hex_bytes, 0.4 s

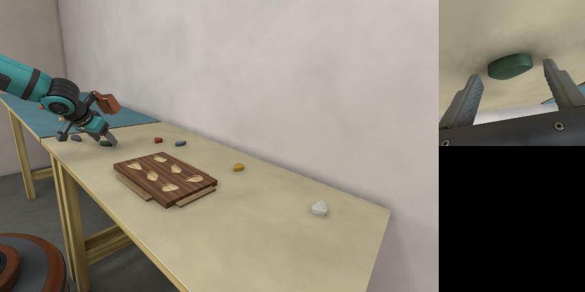R -391 304 800, 22 76 61, -94 0 33, 69. Camera 327, 3 34 94, 100 -9 0

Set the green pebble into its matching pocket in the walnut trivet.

7F97FD80A7F27F080D8D0
